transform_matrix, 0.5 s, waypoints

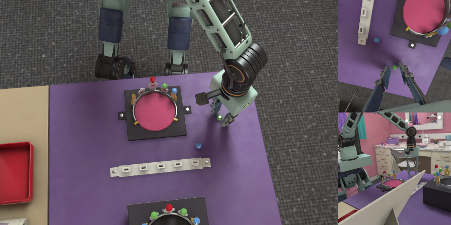R 478 268 32, 0 0 -100, -73 -68 0, 32. Camera 866 126 947, -38 0 -93, -11 99 4
matrix: 0.683 -0.730 -0.003 0.478 -0.730 -0.683 0.005 0.268 -0.005 -0.001 -1.000 0.032; gripper: 0.032

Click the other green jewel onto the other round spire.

matrix: 0.678 -0.735 -0.005 0.478 -0.735 -0.678 0.006 0.268 -0.008 -0.001 -1.000 0.024; gripper: 0.000
